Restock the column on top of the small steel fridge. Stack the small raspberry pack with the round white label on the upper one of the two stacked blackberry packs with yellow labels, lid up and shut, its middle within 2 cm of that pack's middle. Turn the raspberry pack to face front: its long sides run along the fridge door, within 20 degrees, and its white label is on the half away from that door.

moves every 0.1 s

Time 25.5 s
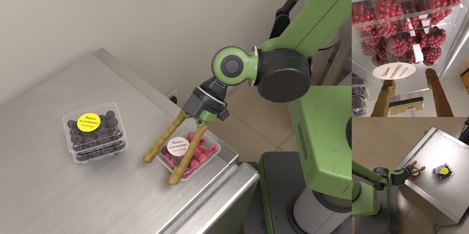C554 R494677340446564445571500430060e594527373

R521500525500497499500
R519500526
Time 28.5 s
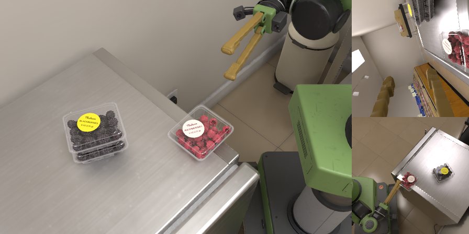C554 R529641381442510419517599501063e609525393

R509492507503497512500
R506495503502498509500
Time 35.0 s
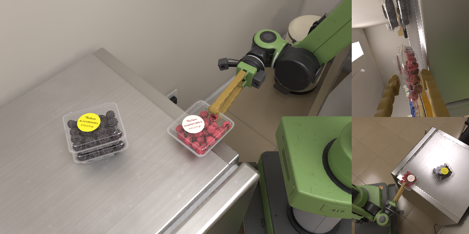C554 R524675372443506418504600505041e615564382

R500489498
hold
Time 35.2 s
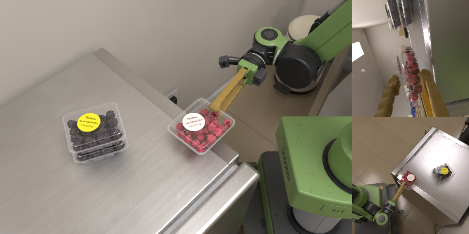C554 R524673372442506418503600504041e618563379

hold
hold
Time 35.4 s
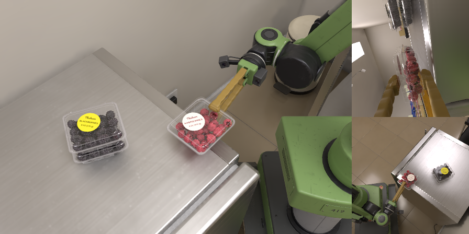C554 R524673372442505418503600504041e618563379

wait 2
R499499498
hold
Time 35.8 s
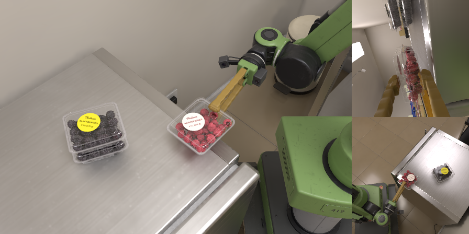C554 R523673372442505418503600504041e618563379

hold
hold
R492491499500501500500
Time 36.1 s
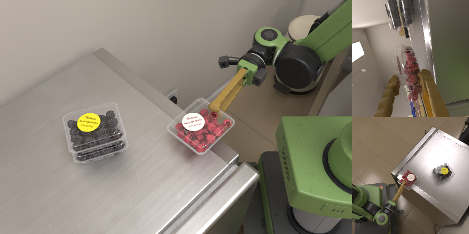C554 R523673372442505418503600504041e618563379

R482482499
R473472499500502501500
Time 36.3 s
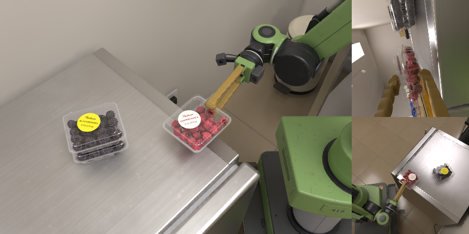C554 R520670372442506419504600505041e622563376

R466467500499503501500
R462467500499504501500
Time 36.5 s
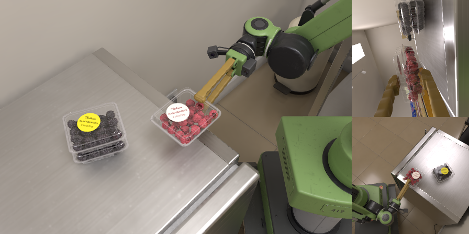C554 R513663372441506420503600505041e626562373

R458471501499504500500
R457479501499504501500
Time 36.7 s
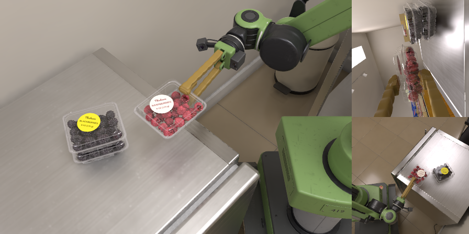C554 R505657373439506421504600505041e628562371

R455487501499505501500
R455495501499505501500
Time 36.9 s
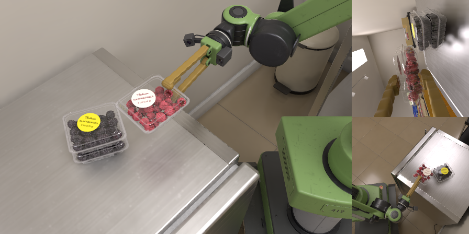C554 R495654373437505423503600504041e625562373

R456499500500504500500
R458502501500504500500
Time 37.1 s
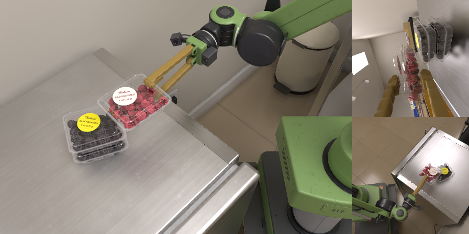C554 R486654374435505424503600504041e620563375

R462503500500503500500
R471507500500503500500
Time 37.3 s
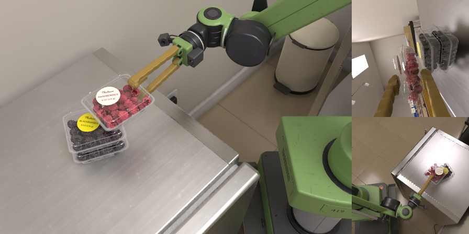C554 R478654374433505426504600504041e614564377

R481510499
R491510499
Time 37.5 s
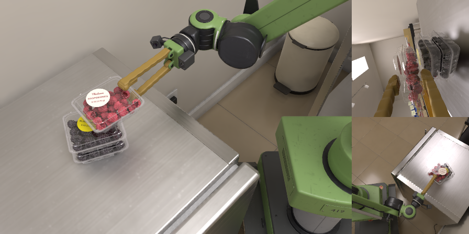C554 R474656374432505427504600504041e610564379

R496510499500500500510
R499506499500500500509
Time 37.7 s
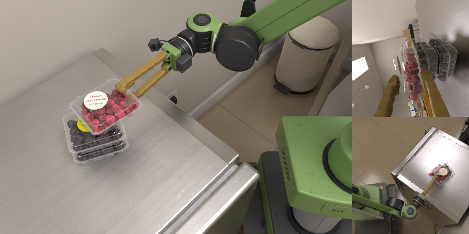C554 R473658374432505427504600504041e608565380

hold
hold
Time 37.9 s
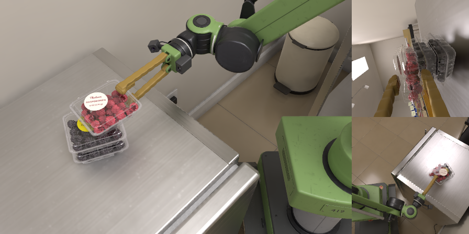C554 R473659374432505427504600504041e607565380

hold
hold
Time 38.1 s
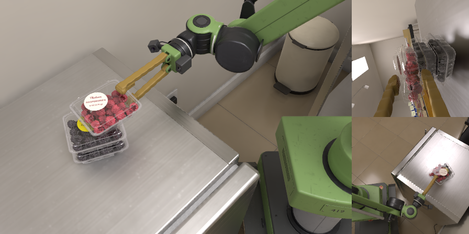C554 R473659374432505427504600504044e607565380

hold
hold
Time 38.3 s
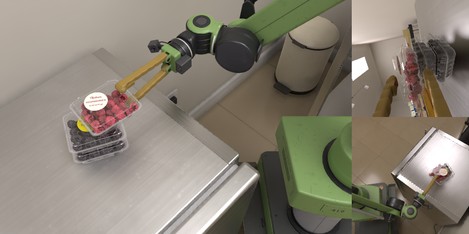C554 R473659374432505427504600504050e607565380

R501499499
R506499503
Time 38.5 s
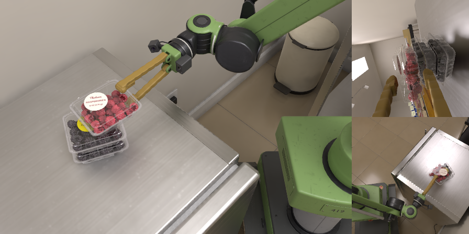C554 R473659374432505427504600504050e607565380

R511499508
R512495510500503500500
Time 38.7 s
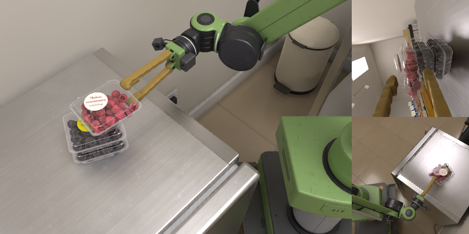C554 R476659377432505427504600504050e608565380

R509491507500506500500
R505487502500508500500
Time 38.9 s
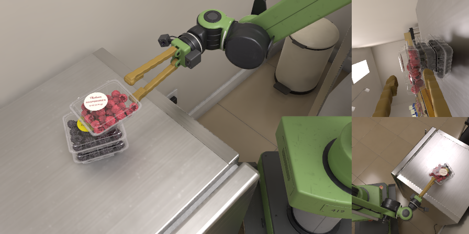C554 R477656378428505431504600504050e613564378

R498486499500509500500
R493488494500507500500
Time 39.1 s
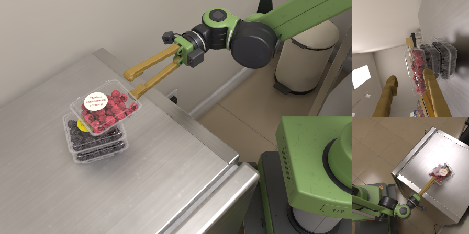C554 R477653378424506435504600503050e618563375

R489494491500504500500
R488498490
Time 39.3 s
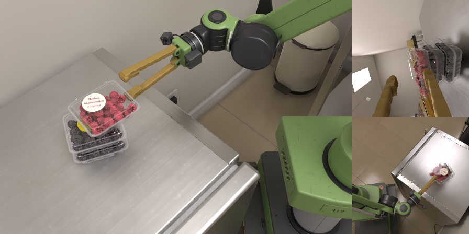C554 R474653376423506437505600503050e620563374

R488500489
R488500489
